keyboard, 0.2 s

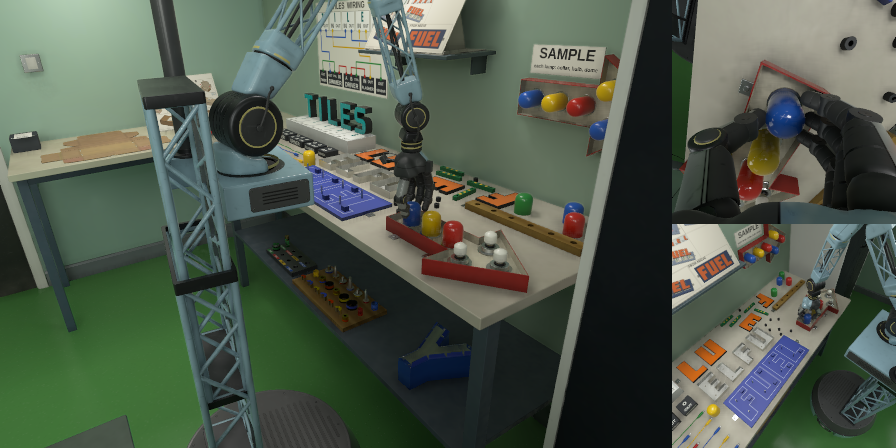R 204 547 1303, 2 100 3, 60 -4 80, 49, tips 0 -35 175, 30 30 177, 0 37 178, -30 29 177. Camera 630, -2 42 91, 100 4 0

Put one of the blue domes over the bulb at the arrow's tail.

> z3 thumb 0 -8 1 index 0 3 1 middle 0 8 1 ring 0 4 1
